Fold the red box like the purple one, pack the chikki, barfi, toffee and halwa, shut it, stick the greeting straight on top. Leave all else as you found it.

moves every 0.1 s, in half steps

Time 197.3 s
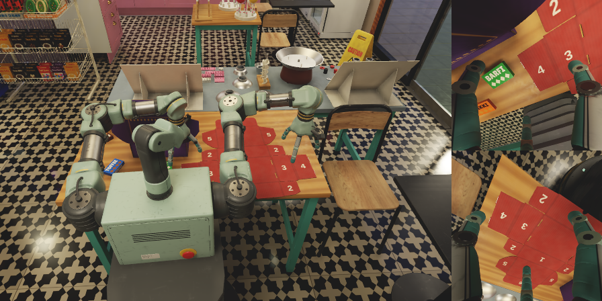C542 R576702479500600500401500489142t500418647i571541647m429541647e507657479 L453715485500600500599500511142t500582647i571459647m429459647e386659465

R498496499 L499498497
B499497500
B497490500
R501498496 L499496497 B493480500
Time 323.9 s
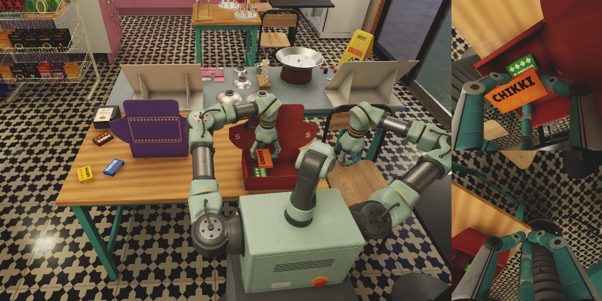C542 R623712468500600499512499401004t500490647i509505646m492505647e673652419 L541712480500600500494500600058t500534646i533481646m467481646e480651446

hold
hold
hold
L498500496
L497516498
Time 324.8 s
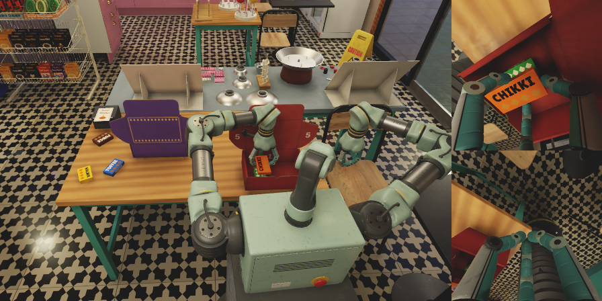C542 R623712468500600499512499401004t500490647i509505646m492505647e673652419 L541724480500600500494500600058t500534646i533481646m468481646e479657447

L498584496
L498564496
L498540496
L499516497
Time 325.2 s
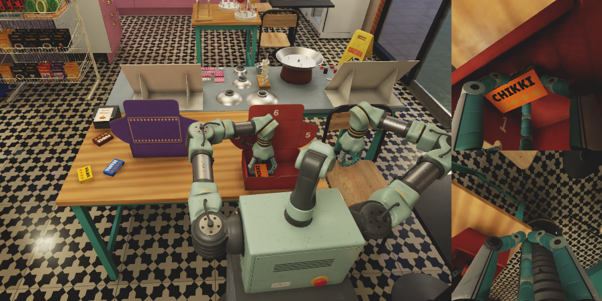C542 R623712468500600499512499401004t500490647i509505646m492505647e673652419 L541735480500600500494500600058t500534646i533481646m468481646e479666448

L499504497
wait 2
Lt500498500i493502499m507502499
Lt500499500i499500500m501500500
Lt500501500i501499500m499499500
Lt500503500i502499500m498499500
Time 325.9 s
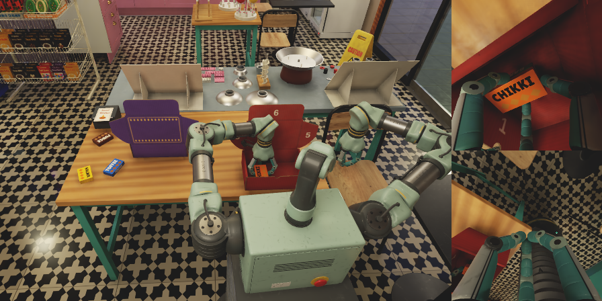C542 R623712468500600499512499401004t500490647i509505646m492505647e673652419 L541736480500600500494500600061t500535646i535480647m466480647e479666448

Lt500504500i503498500m497498500
Lt500509500i506497500m494497500
Lt500508500i505497500
Li502499500
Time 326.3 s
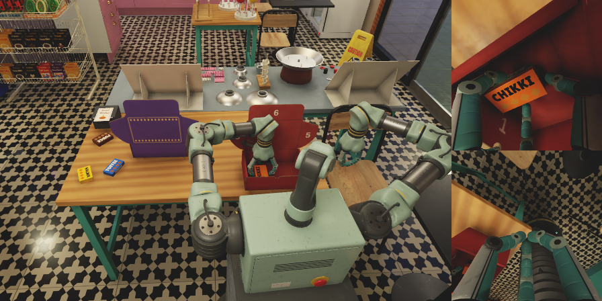C542 R623712468500600499512499401004t500490647i509505646m492505647e673652419 L541736480500600500494500600075t500544646i540477647m461477647e479666448

hold
hold
L497490498t500501501
L498476496
L498446496t500501500
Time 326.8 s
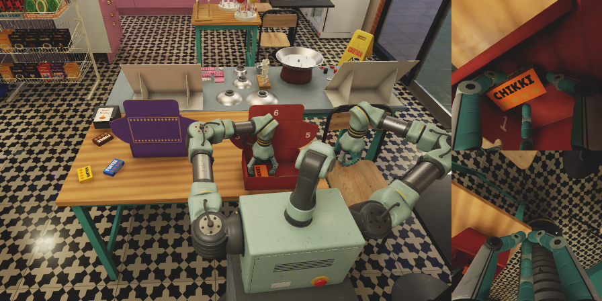C542 R623712468500600499512499401004t500490647i509505646m492505647e673652419 L541733480500600500494500600076t500546647i540477647m460477647e479665448

L498410496
L484388492
L459388482
L428414471
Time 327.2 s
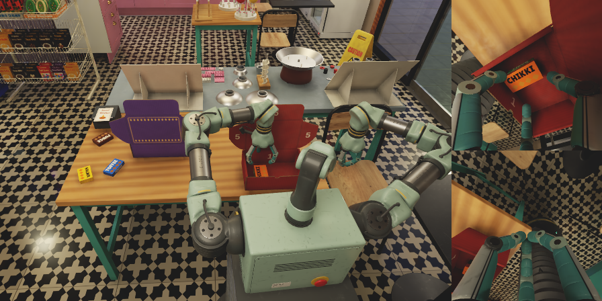C542 R623712468500600499512499401004t500490647i509505646m492505647e673652419 L537715479500600500494500600077t500546646i540477647m460477647e476654446

L399450463
L380480460
L372496457
L373500455
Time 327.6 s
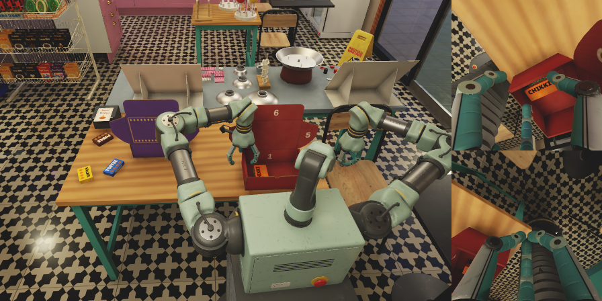C542 R623712468500600499512499401004t500490647i509505646m492505647e673652419 L516711471501600500494500600077t500546646i540477647m460477647e456649438

L374500454
L376500455
L375500456
L372500457
